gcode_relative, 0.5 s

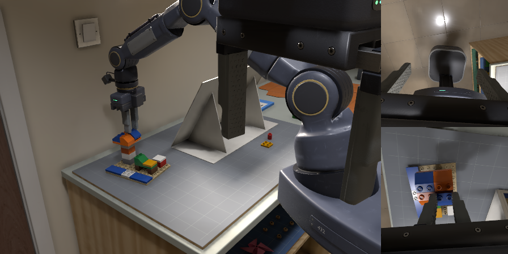R 249 -740 136, 0 0 -100, -90 -43 0, 24. L 468 72 454, 0 0 -100, 0 -100 0, 110. Base. Camera 660 237 577, -50 -77 -39, -83 55 -3

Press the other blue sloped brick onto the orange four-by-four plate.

T1 G91 G1 X0.3 Y0.5 Z-5.5 A0.0 B0.0 C0.0 S0.1
T2 G91 G1 X0.0 Y0.4 Z0.0
